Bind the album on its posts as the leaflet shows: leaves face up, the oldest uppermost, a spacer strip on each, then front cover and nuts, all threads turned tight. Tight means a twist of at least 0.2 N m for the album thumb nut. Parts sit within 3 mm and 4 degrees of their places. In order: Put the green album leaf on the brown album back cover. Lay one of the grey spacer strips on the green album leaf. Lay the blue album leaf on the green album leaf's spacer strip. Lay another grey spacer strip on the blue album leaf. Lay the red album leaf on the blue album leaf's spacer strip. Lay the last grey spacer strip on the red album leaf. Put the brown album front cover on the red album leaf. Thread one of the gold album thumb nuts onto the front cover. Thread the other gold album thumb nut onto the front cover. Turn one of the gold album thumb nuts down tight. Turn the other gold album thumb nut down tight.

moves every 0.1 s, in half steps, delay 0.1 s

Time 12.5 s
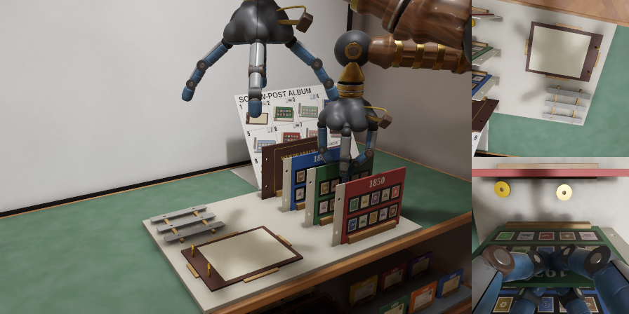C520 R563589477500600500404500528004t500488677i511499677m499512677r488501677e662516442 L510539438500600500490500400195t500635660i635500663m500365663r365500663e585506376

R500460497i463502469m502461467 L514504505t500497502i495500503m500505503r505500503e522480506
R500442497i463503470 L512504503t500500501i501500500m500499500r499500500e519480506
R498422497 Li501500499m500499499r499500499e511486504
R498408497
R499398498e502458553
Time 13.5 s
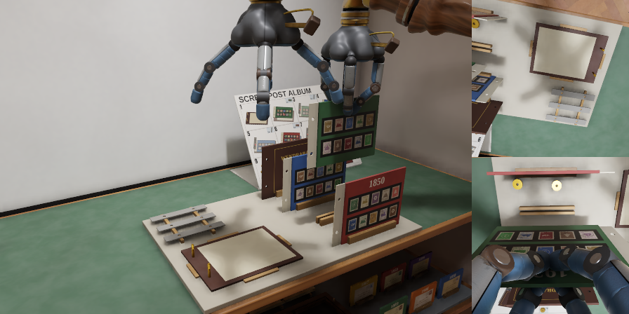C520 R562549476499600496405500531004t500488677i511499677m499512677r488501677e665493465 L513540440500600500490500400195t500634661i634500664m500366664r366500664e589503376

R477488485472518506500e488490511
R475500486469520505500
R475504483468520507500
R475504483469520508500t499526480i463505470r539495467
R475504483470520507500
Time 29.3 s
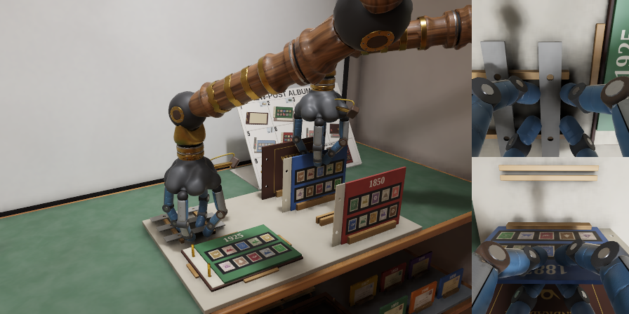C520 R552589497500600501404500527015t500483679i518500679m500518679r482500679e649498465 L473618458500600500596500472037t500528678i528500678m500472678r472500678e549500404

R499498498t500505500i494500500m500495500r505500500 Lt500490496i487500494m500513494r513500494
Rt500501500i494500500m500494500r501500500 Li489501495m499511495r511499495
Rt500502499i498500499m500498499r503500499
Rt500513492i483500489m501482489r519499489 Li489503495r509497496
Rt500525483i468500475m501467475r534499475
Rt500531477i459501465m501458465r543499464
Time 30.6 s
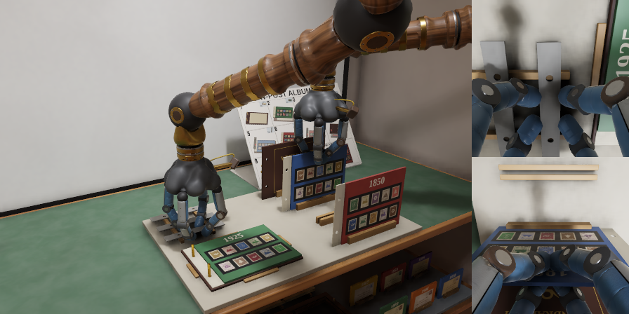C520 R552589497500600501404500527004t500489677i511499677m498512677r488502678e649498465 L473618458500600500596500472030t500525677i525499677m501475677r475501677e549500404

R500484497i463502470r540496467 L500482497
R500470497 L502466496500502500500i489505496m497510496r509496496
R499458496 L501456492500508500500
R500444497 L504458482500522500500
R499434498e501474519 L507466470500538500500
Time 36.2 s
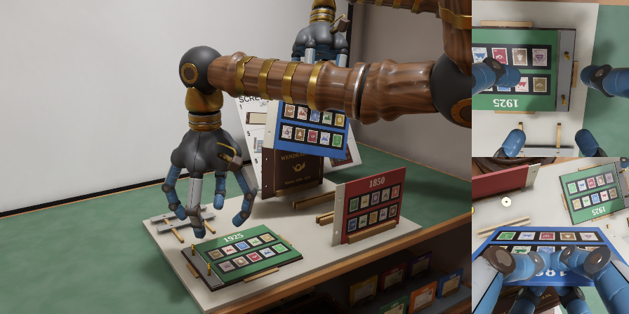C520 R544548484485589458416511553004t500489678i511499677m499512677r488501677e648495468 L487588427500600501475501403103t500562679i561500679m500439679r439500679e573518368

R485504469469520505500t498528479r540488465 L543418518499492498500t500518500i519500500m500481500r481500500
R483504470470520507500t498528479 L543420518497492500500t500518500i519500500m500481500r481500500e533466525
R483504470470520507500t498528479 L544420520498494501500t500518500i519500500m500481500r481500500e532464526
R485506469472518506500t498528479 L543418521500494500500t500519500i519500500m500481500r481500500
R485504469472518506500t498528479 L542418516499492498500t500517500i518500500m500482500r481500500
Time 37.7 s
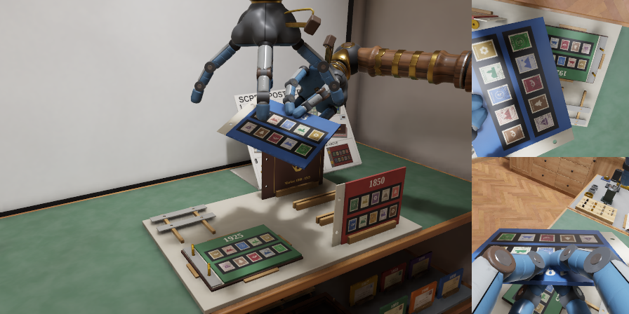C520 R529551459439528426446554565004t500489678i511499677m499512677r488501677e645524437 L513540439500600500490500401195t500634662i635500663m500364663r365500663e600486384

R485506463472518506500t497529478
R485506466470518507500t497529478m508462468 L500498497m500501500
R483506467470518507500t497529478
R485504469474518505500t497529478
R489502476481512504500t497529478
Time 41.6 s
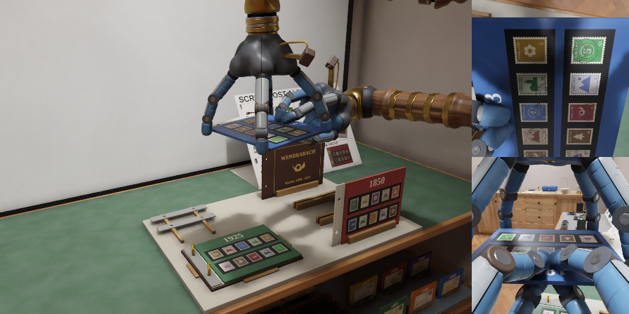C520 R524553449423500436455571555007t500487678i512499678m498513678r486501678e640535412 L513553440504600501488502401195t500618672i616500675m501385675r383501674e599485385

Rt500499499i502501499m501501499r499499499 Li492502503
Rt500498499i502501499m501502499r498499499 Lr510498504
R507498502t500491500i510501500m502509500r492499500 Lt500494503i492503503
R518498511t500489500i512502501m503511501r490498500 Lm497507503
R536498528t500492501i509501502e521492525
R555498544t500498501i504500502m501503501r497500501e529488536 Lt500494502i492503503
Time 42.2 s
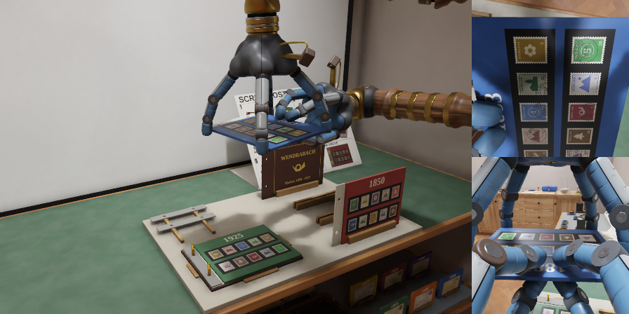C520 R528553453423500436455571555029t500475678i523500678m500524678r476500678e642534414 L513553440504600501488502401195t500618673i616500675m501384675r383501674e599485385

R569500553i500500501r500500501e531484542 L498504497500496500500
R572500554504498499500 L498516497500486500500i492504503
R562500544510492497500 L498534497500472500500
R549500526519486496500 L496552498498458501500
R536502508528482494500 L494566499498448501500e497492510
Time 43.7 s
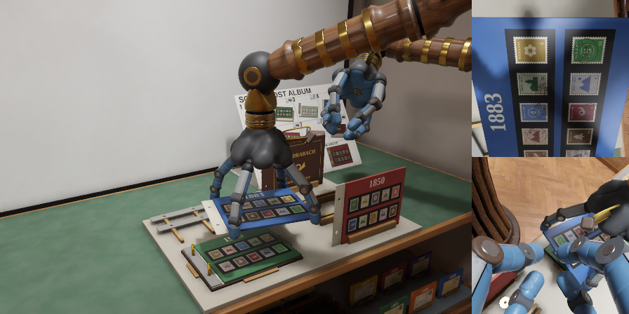C520 R559559461462562431432531566028t500476679i523500679m500524679r476500679e664517441 L511601441501600499592499460195t500618673i616500675m501384674r383501674e590483395

R522504486537476493500e536458538 L498544497501482502500
R522506486535476494500e527468527 L499530498501492502500
R519506486534476495500 L500518497
R516504488528480494500 L500510497
R510502490521486495500 L500504497
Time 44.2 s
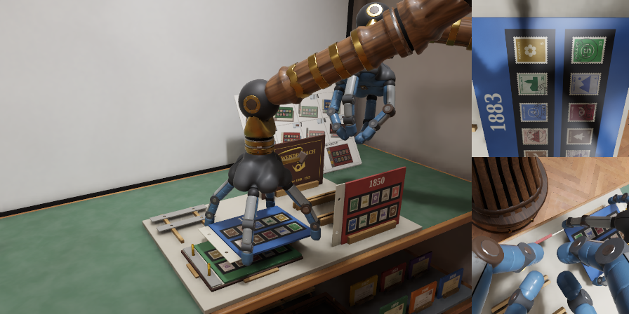C520 R565562459480584449419515557028t500476679i523500679m500524679r476500679e671509447 L511611441500600499596499473195t500618673i616500675m501384674r383501674e587486396

R505500494513492498500 L500502497
hold
Li493505502m495506502
hold
hold
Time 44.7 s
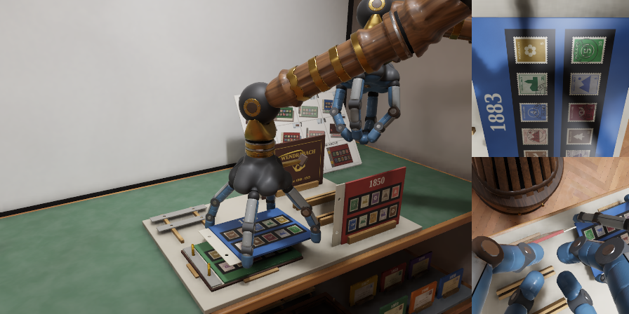C520 R566562459483588455417512554028t500476679i523500679m500524679r476500679e672508447 L511611441500600500596499472195t500618673i616500674m500384674r383501674e587486396

L494498495
L486498491
L475498486
L469498481
L469500481
L475500483
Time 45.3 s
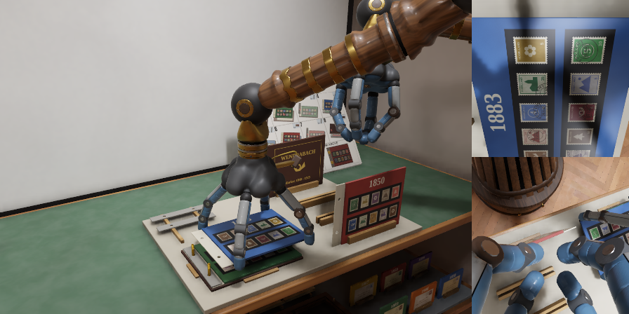C520 R566562459483588455417512554028t500476679i523500679m500524679r476500679e672508447 L505611438500600500596499472195t500618673i616500674m500384674r383501674e584488396

L484500489
L492500493
L496504495
L498508497
L499512498
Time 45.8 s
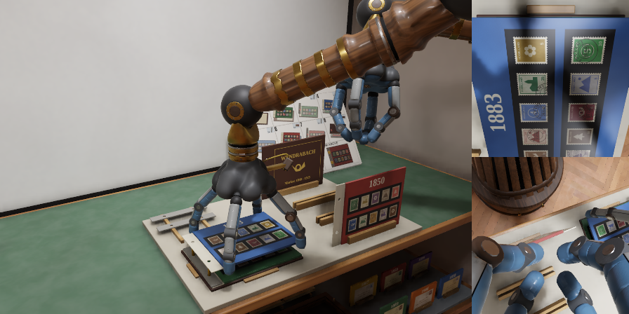C520 R566562459483588455417512554028t500476679i523500679m500524679r476500679e672508447 L502612437500600500596499472195t500618673i616500674m500384674r383501674e582490396

L499514498
L500518497
L500520497
L499516498
L499510498
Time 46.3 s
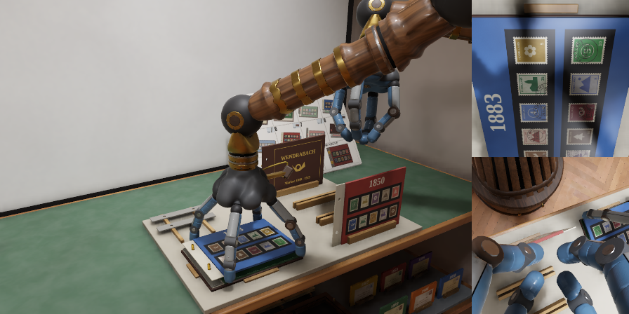C520 R566562459483588455417512554028t500476679i523500679m500524679r476500679e672508447 L502617437500600499596499473195t500618673i616500674m500384674r383501674e580492395

L500504497
L499500496
hold
hold
L499500498t500495502i495504502m497504502r507498503
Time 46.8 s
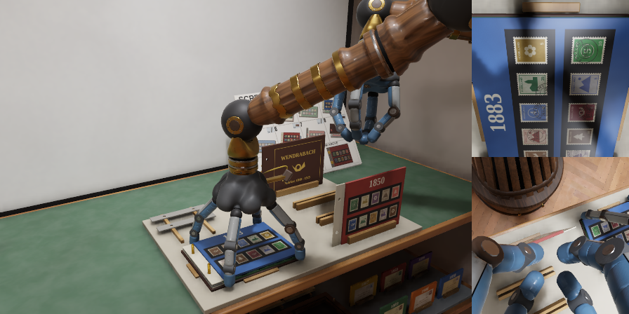C520 R566562459483588455417512554028t500476679i523500679m500524679r476500679e672508447 L502619437500600500596499472195t500618673i616500674m500384674r383501674e580493395

R500500497 Lt500498501i498501501m499501501r502499501
R502500496504498499500 L499500498t500501500i501500500m500499500r499500500
R505500494510494497500 L500498497t500501499i501500499m500499499r499500499
R508502491518488497500 L500490497t500502498i502501498m500498498r498500498
R512504489524484495500 L500478497t500502498i503501498m499497498r498500498
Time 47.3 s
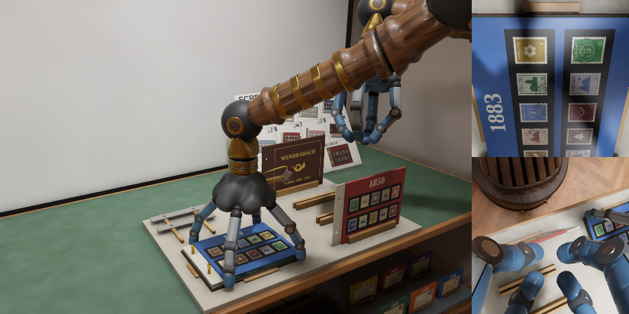C520 R567563458487591461414509551028t500476679i523500679m500524679r476500679e673507448 L502618437500600500596499473195t500620672i617500673m501383673r381502673e580493395

R516504488528482494500 L499458498t500507495i507501495m499493495r494499495e511476512
R518504487528482494500 L496444501t500498503i503500500m499498500r498498500
R518506487528482494500 L490446507t500491508i495500505m500505505r505499505
R516506488528482494500 L482458513500500500500t500487509i491500506m500509506r508499506
R515504487528482494500 L472474523t500487506i487500507m500512507r511500507
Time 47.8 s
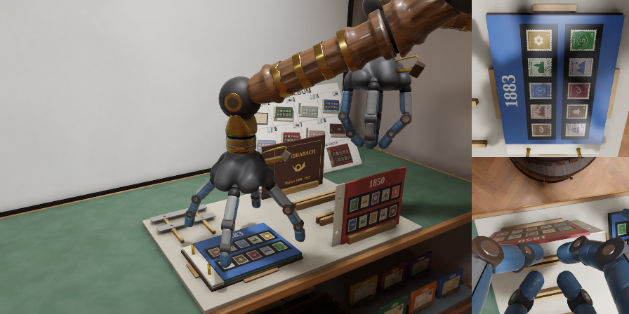C520 R573565456496599485407502537028t500476679i523500679m500524679r476500679e677502450 L500606439500600500596500472195t500615676i618500675m500382675r382500674e583487398

R513504488526482495500 L466490528t500490502i487500504m500513504r512500505
R510504490519486496500 L464498529t500494501i489500503m500511503r511500503
R507502492512492496500 L464500529i490500501m500510501r510500502
L464498529t500499500i489500500m500511500r511500500
L464498529t500496500i488500500m500512500r512500500e459498522
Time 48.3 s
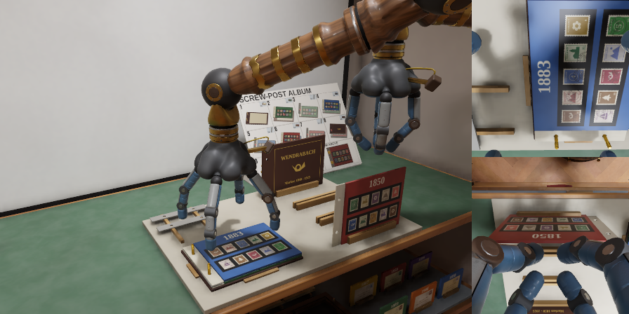C520 R575567455500600500404500527028t500476679i523500679m500524679r476500679e679499453 L491605447501600499596499472185t500605679i600500679m500400679r398500679e573487404

R500498497500500500500 L464498529t500492500i488500500m500511500r512500500e458498524
L464498529t500490500i488500500m500512500r512500500e457500519
L464498529t500490500i488500500m500512500r512500500e457502516
L464498529t500491500i488500500m500512500r512500500e457500516
L464498529t500492500i488500500m500512500r512500500e456500518
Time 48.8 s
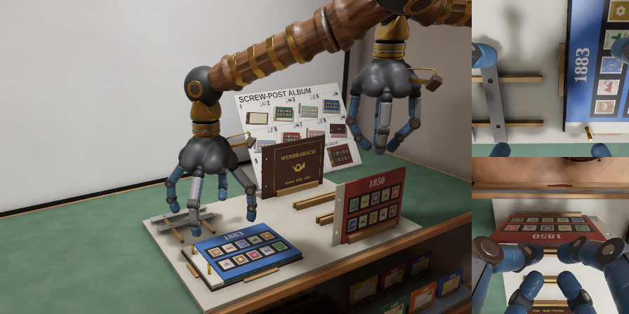C520 R575567455500600500404500527028t500476679i523500679m500524679r476500679e679499453 L481605456500600499596499472153t500591679i582500679m500418679r417500679e561487410

L465496531t500491500i488500500m500512500r512500500e455500516
L464498529t500491500i488500500m500512500r512500500e452500513
L466498528t500490500i488500500m500512500r512500500e452500513
L466498528t500490500i488500500m500512500r512500500e452498513
L466498525t500490500i488500500m500512500r512500500
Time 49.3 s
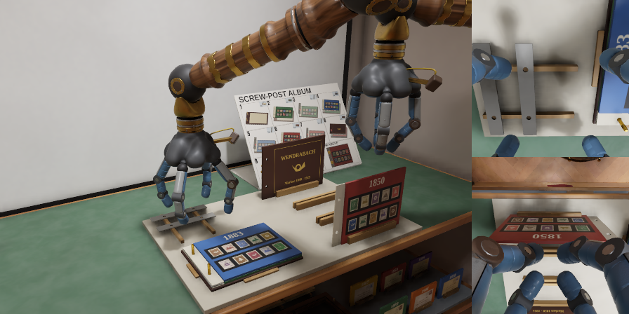C520 R575567455500600500404500527028t500476679i523500679m500524679r476500679e679499453 L472605465500600499596499472121t500577679i564500679m500436679r434500679e549487414

L471498521t500490500i488500500m500512500r512500500
L479502515t500489500i488500500m500512500r512500500
L489504508t500488500i488500500m500512500r512500500
L496504501t500488500i488500500m500512500r512500500
L499506498t500488500i488500500m500512500r512500500
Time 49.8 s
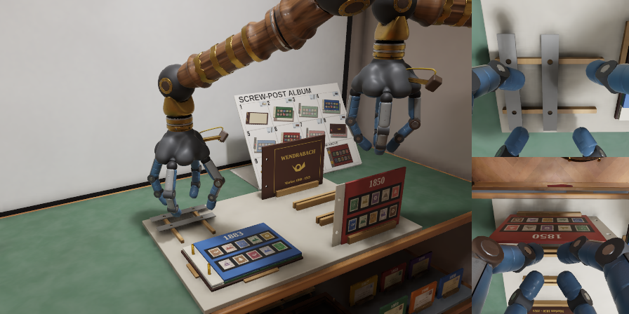C520 R575567455500600500404500527028t500476679i523500679m500524679r476500679e679499453 L467606469500600500596499472083t500558679i545500679m500455679r454500679e542487415

L500506497t500488500i489500500m500511500r512500500
L500504497t500487500i495500500m500506500r505500500
Lt500487500i496500500m500504500r505500500
L499500498t500488500
Lt500498499i494500498m500506498r507500498
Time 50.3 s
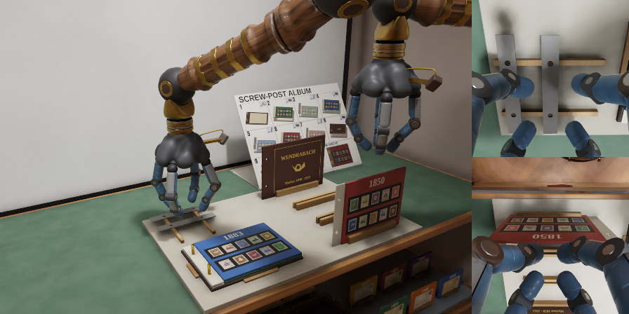C520 R575567455500600500404500527028t500476679i523500679m500524679r476500679e679499453 L467607469500600500596500472057t500540679i537500679m500463679r463500679e542488414

Lt500498500i499500500m500501500r502500500
Lt500498499i498500499m500502499r502500499
Lt500493498i495500498m500505498r505500498
Lt500497500i501500500m500499500r499500500
R499500498 Lt500499499i497500499m500503499r503500499
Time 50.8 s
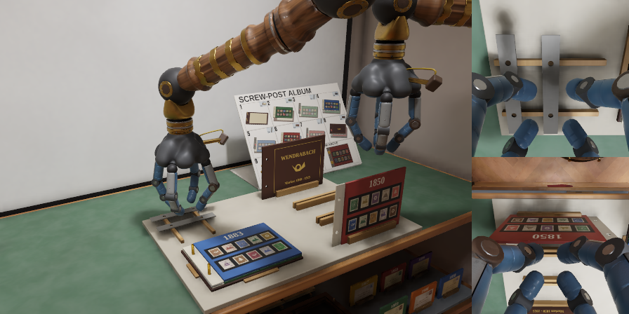C520 R575567455500600500404500527028t500476679i523500679m500524679r476500679e679499453 L467607469500600500596500472046t500535677i532500677m500468677r468500677e542488414

Lt500501502i504500502m500496502r496500502
Lt500501501
hold
R500498497
hold
R499504498 L500502497
R499514498 L500510497
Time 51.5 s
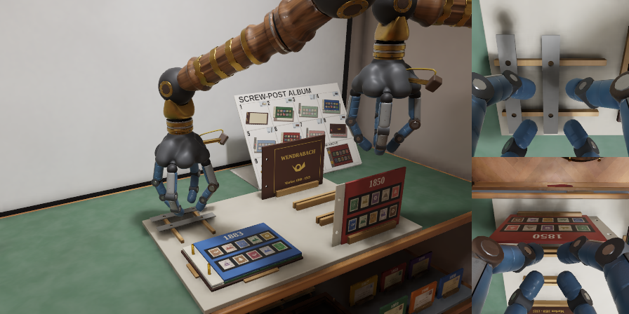C520 R575567455500600500404500527028t500476679i523500679m500524679r476500679e679499452 L467607469500600500596500472051t500536679i535500679m500465679r465500679e541488414

R498530497 L499518496
R498548497 L499528496501500502500
R499558498501502502500 L500532497
R499560498 L500528497
R500556497 L500522497
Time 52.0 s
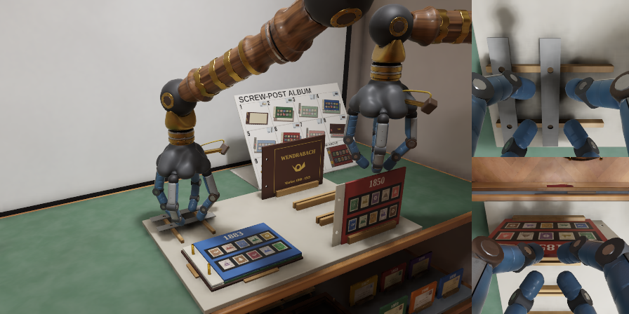C520 R575581456500600500404500528028t500476679i523500679m500524679r476500679e679503449 L467615469500600500596500473051t500536679i535500679m500465679r464500679e538492412

R500546497 L500518497
R500534497t500505500i495500500m500496500r505500500 L499514496t500494500i494500500m500506500r506500500e480502500
R499520498 L500508497t500489500i489500500m500512500r512500500
R500510497t500505500i495500500m500495500r505500500 L499504498t500497499i496500498m500505498r504500498
Rt500505500i494500500m500495500r505500500 Lt500494497i490500496m500510496r510500496
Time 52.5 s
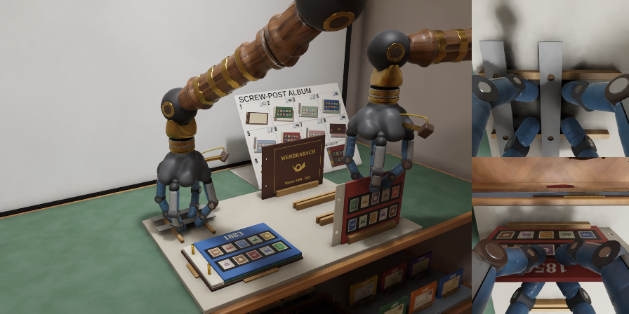C520 R575589456500600500404500528020t500481679i519500679m500520679r481500679e678504447 L467618469499600500596501472037t500528679i529500679m500471679r472500679e536493412

R499498498t500505500i495500500m500495500r505500500 Lt500491496i487500494m500514494r513500494
Rt500505500i494500500m500495500r505500500 Li486500495m500514495r514500495
Rt500506500i494500500m500495500r506500500 Lr512499495
Rt500506496i491500495m500492495r509500495 Lt500493497i490502496m498510495r511497495
Rt500517489i475500483m500475484r525500483 Li492505496m495507496
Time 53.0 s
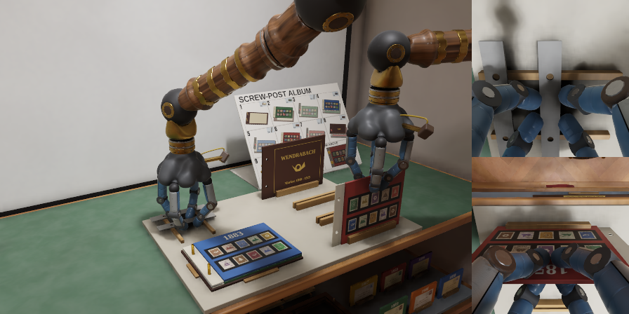C520 R575589456500600500404500528009t500487679i513500679m500515679r485501680e678504447 L467618469500600500596500472027t500525678i523497677m503478676r476502677e535493412

Rt500527479i462500468m500462469r539499468 Li492506496m495506497r509496496
Rt500529478i460501466m501460467r540498466 Li492507496
R500494497i462502467m502462468 L500494497
R500488497t500527480i463502468m502463469r539497468 L500488497i492508496m494507496r510495495
R500478497 L501476494
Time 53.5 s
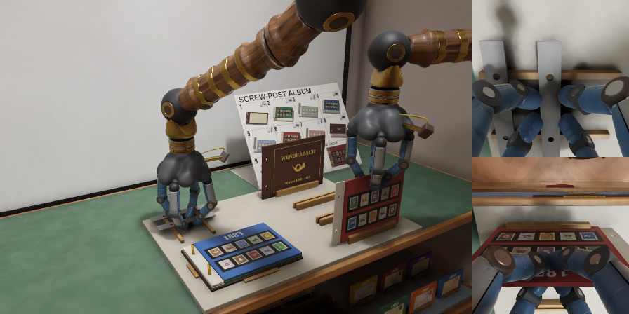C520 R575588456500600500404499528004t500489677i511499677m499513677r488502677e678504447 L467617469500600500596500472028t500526678i523497677m503477677r476502677e536492412

R499466498i463502469r538496468 L501460492500504500500
R500452497 L504454485500514500500i492509496m492507496r510494495
R499440496 L510460470500530500500
R499430496 L517474453500546500500e547504490
R498422497 L522488439500560500500e549516479
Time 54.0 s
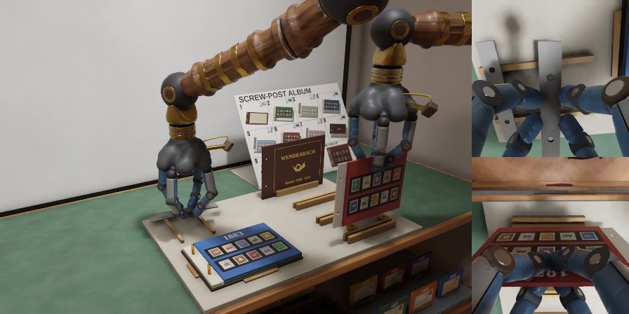C520 R575572455499600500404499528004t500489677i511499677m499513677r488502677e679501450 L470608462500600501585501447029t500526678i523498677m502477676r476502677e548491411

R499420498i463503469m503463470r539495468 L525496432499568498500e548528467
R499420498 L523498431497572500500t500492496m491507497r511493494e546536458
R498420497 L523498431498572501500e544540452
R498424497e490454547 L525498432500570500500e542540446
R499438498e492442553 L525498429499570498500r510492495e539544442
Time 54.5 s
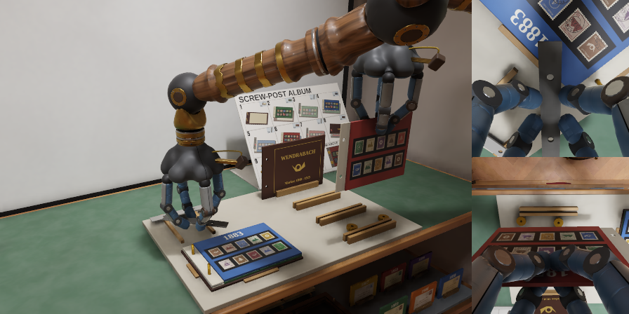C520 R575553455499600501404499528004t500489677i511499677m499513677r488502677e679494457 L476607445499600501539501408029t500526678i523498677m502477677r476502677e563500399

R499456498i463504469m504463470r539494468e494452542 L525500429499570498500e534546435
R499474498e496466528 L525500432499568498500e530544433
R499488498 L523500436500564500500e525542432
R499496496 L518504450500552500500e516534444
Rt499527480r539493468 L511508464499534498500
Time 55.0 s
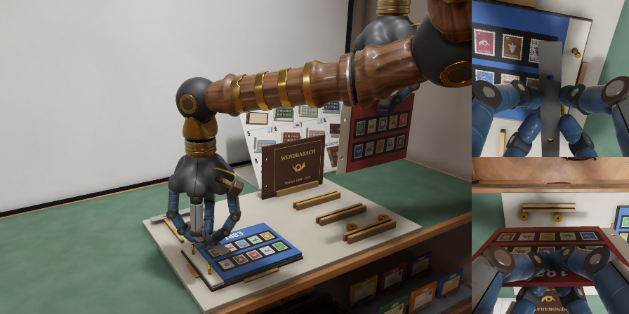C520 R575547456500600500404500528004t500489677i511499677m499513677r488502677e678487464 L482607428499600501480501402029t500526678i523498677m502476677r476501677e572512380

L506510481499518498500
L501510492
L500508497
Rt499527480i463505469m505463470r539492467 L500504497
L499502496
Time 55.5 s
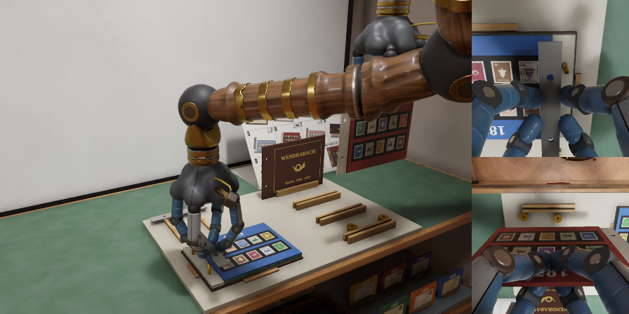C520 R575547456500600500404500528004t500489677i511499677m499513677r488502677e678487463 L483609426500600501472501404029t500526678i523498677m502476677r476501677e572514377

hold
hold
hold
L496500498
Rt499527480i463506469r539491467 L491502494498502501500
L486504491
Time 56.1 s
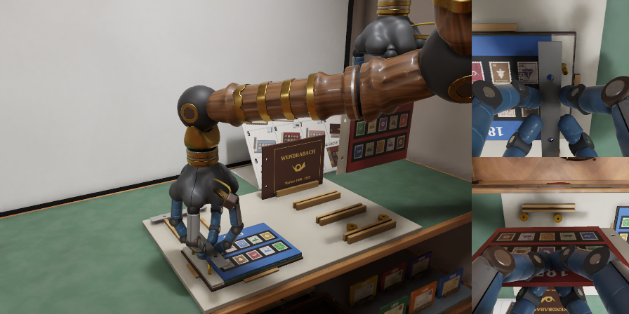C520 R575547456500600500404500528004t500489677i511499677m499513677r488502677e678487463 L482610426499600500471500404029t500526678i523498677m502476677r476501677e571514377

L484506489
L488504491
L492502493500500500500
Rt499527480i463507469m506463470r539490467 L496504495
L498508497
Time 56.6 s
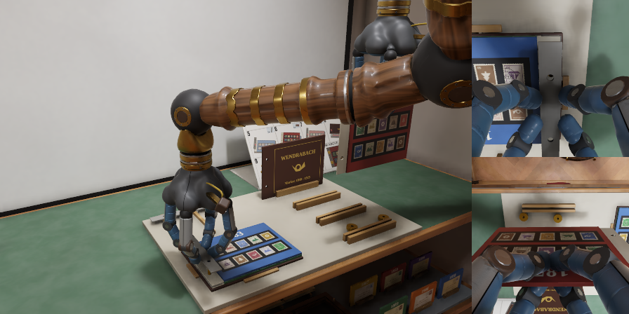C520 R575547456500600500404500528004t500489677i511499677m499513677r488502677e678487463 L480611424499600499471499404029t500526678i523498677m502476677r476501677e569515377

L499510498
Rt499527480r539489467 L499512498
Rt499527480 L499510498
Rt499527480 L499508498
Rt499527480
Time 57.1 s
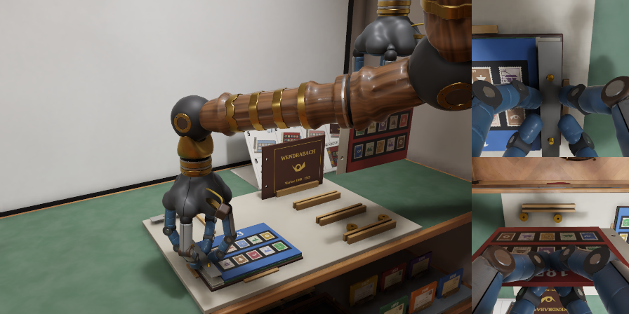C520 R575547456500600500404500528004t500489677i511499677m499512677r488501677e678487463 L479614424499600499471499404029t500526678i523498677m502476677r476501677e568516376

Rt499527480i463508469m507463470
Rt499527480r539488467
Rt499527480
Rt498527480 Lt500494497i494504497m496506497r508496496
Rt498527480 L499498498t500498499i498502499m498502499r503498499
Rt498527480 L499496498t500501500i501500500m500499500r499500500
R495498496497502500500t498527480 Lt500502500i501501500m499498500r498500500
R489498498491506502500t498527480r539487467 L500496497t500502500i502501500m499498500r498499500
R480500497482512503500t498527480i463509469 L500488497t500502500i502501500m499497500r497499500
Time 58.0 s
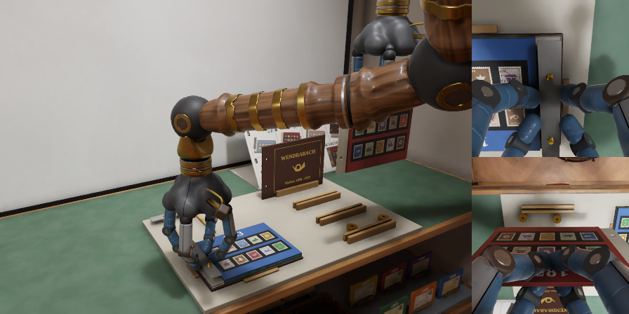C520 R574547456499600497405500530004t500489677i511499677m499512677r488501677e677487463 L479614424499600499471499404033t500528678i525497677m503475677r474502677e568516376

R475502496476516505500t498527480r539487466 L500474497t500506500i507501500m499493500r493499500
R470504497472518506500t498527480m508463470 L502456499t500513500i515502501m498486501r486498501
R469504498472520506500t498527480 L506438501500498500500t500516500i519502501m498482501r483499501e517480517
R468502497472520506500t498527479 L516428505t500518500i520502501m498480501r481499501e525474521
R469502495470518507500t498527479r539486466 L527422510499496498500t500518501i519501501m499480501r481500501
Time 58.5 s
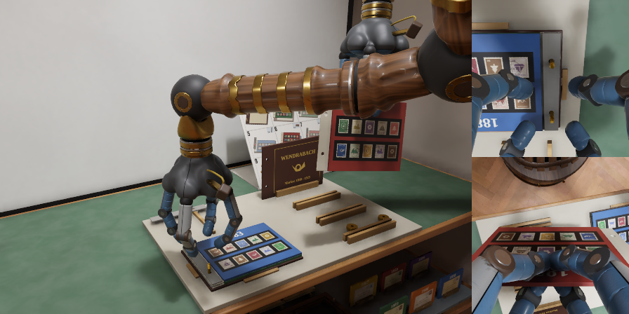C520 R565548454491595470412506547004t500489677i511499677m499512677r488501677e673495459 L482599425499600500472500404074t500548678i546500678m500454678r454500679e573512378

R469504495470518507500t498527479 L535420514499494498500t500518501i519501501m500480501r480500501
R469504495470520507500t498527480 L539420516499494498500t500518500i519500500m500480500r480500500
R469504495470520507500t498527480i463510469 L543420518500494500500t500518500i520500500m500481500r481500500e539460516
R469504495472520506500t498527480 L543420518500492500500t500518500i520500500m500481500r481500500
R469504495472520506500t498527479 L543420518499492498500t500518500i519500500m500481500r481500500
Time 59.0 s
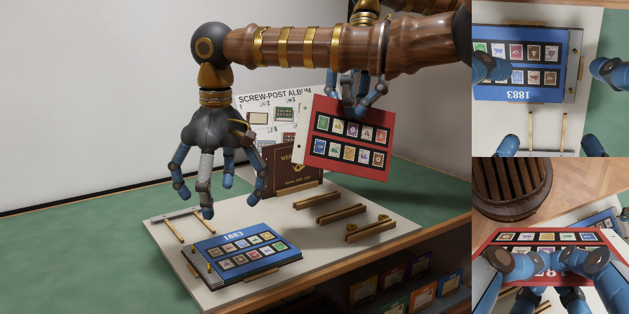C520 R557549453479584449420515558004t500489677i511499677m499512677r488501677e669504454 L492579430499600501478500402126t500574679i572500679m500428679r428500679e585503381

R469506495472518506500t498527479 L543420518499494498500t500518500i519500500m500481500r481500500
R468504497470518507500t498527480m509464470 L543420518499494498500t500518500i519500500m500481500r481500500
R469504495470520507500t498527480r539485466 L543420518499492498500t500513500i519500500m500481500r481500499e533454518
R471506494472520506500t498527480 L543420518499492498500t500516500i518500500m500482500r482500499e533452518
R471506494471520504500t498527480 L543420518499494498500t500518498i518500497m500482497r482500497e531454515
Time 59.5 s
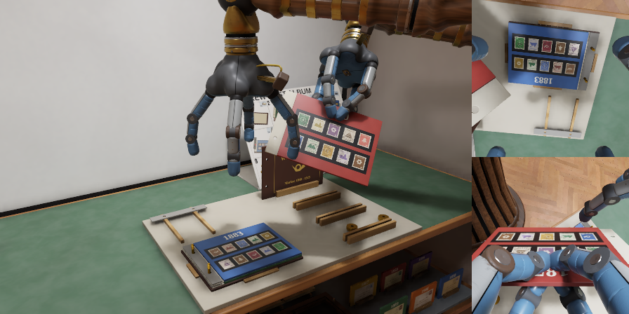C520 R548550452464565433430529565004t500489677i511499677m499512677r488501677e663512447 L504557435500600500485500401181t500599679i602500679m500398679r399500679e595491384

R468506494469520505500t498527480i463511469 L539422516500494500500t500520494i517500494m500483494r482500494e526458511
R468506494470520507500t498527480 L536430515500494500500t500516492i517500491m500482491r482500491e523460511
R470506493472520506500t498527480 L527448510t500518487i519500488m500481488r481500488
R471504494472520506500t498527480 L518466507499498498500t500516488i518500489m500482489r482500489
R468506494472520506500t498527480 L508482501t500513490
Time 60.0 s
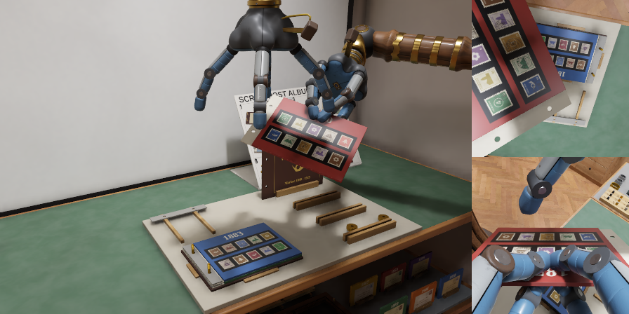C520 R539551451448542426440544567004t500489677i511499677m499512677r488501677e658519439 L513541439500600500489500401195t500629666i628500667m500372667r372500667e601483385

R468506494472520506500t498527480r539484466 L502494499t500506495
R470506493470520507500t498527480m510464471e482524466
R470506493470520507500t498527480
R471506491471520504500t497527480
R468504491471520504500t497527480
